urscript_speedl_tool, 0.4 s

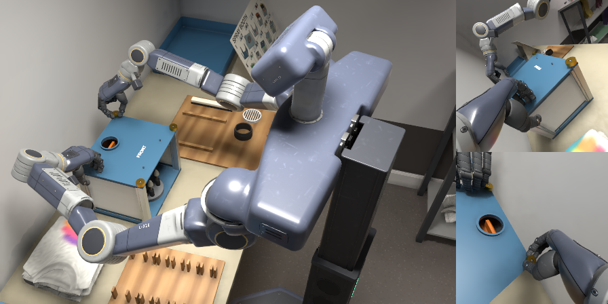R -365 1042 1178, 0 100 0, -98 0 -21, 11, tips 20 34 123, 22 58 124, 3 62 125, -10 40 61, -21 40 55. L -391 1049 920, 11 97 19, -53 22 -82, 35, tips 15 -22 124, 21 -72 125, 4 -72 125, -12 -72 121, -27 -73 109. Base. Camera 2055, 0 72 69, 100 0 0

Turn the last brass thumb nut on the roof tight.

speedl(in_tool([0.000, 0.003, 0.001, 0.01, 0.00, 1.30]), a=5) # right
rq_move(255) # right
set_thumb([-0.017, -0.048, 0.032]) # right
set_index([0.003, 0.021, 0.010]) # right
set_middle([0.002, 0.022, 0.014]) # right
set_ring([0.000, 0.001, -0.007]) # right
set_little([-0.002, 0.003, -0.006]) # right
speedl(in_tool([0.000, 0.001, 0.000, 0.00, 0.00, 0.00]), a=5) # left
rq_move(164) # left
set_thumb([0.000, 0.000, 0.000]) # left
set_index([0.000, 0.000, 0.000]) # left
set_middle([0.000, 0.000, 0.000]) # left
set_ring([0.000, 0.000, 0.000]) # left
set_little([0.000, 0.000, 0.000]) # left
set_base([0.000, 0.000, 0.000])
